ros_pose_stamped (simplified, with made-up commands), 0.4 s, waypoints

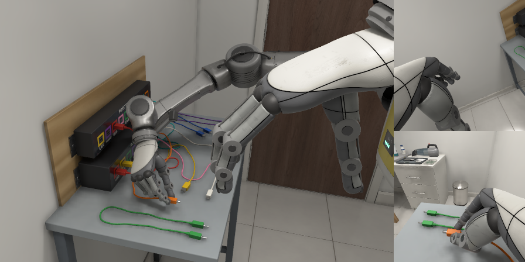R 646 15 45, -54 17 -82, 29 96 0, 0, tips 17 38 134, 17 61 135, 7 48 68, -11 46 60. L 462 403 396, 0 0 -100, -100 0 0, 104, tips 9 10 133, 25 -112 135, 6 -113 135, -11 -113 131. Base. Camera 535 696 585, 6 -89 -46, -100 -8 4
right_pose: {position: {x: 0.6464, y: 0.0146, z: 0.0455}, orientation: {x: -0.142, y: -0.944, z: -0.045, w: 0.293}}
right_gripper: {position: 0.0002}
right_thumb: {thumb_x: 0.0165, thumb_y: 0.0384, thumb_z: 0.1342}
right_index: {index_x: 0.0172, index_y: 0.0614, index_z: 0.1354}
right_middle: {middle_x: 0.0069, middle_y: 0.0482, middle_z: 0.0680}
right_ring: {ring_x: -0.0108, ring_y: 0.0457, ring_z: 0.0603}
left_pose: {position: {x: 0.4625, y: 0.4033, z: 0.3960}, orientation: {x: 0.707, y: -0.707, z: -0.001, w: 0.001}}
left_gripper: {position: 0.1037}
left_thumb: {thumb_x: 0.0088, thumb_y: 0.0099, thumb_z: 0.1331}
left_index: {index_x: 0.0249, index_y: -0.1125, index_z: 0.1348}
left_middle: {middle_x: 0.0065, middle_y: -0.1126, middle_z: 0.1353}
left_ring: {ring_x: -0.0114, ring_y: -0.1132, ring_z: 0.1313}
base: {forward: 0.0000, left: 0.0000, turn_left: 0.000}

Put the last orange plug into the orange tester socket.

right_pose: {position: {x: 0.6192, y: 0.0121, z: 0.0633}, orientation: {x: -0.066, y: -0.966, z: -0.015, w: 0.249}}
right_gripper: {position: 0.0000}
right_thumb: {thumb_x: 0.0176, thumb_y: 0.0519, thumb_z: 0.1301}
right_index: {index_x: 0.0193, index_y: 0.0488, index_z: 0.1312}
right_middle: {middle_x: 0.0068, middle_y: 0.0482, middle_z: 0.0678}
right_ring: {ring_x: -0.0107, ring_y: 0.0457, ring_z: 0.0603}
base: {forward: -0.0001, left: 0.0000, turn_left: 0.000}
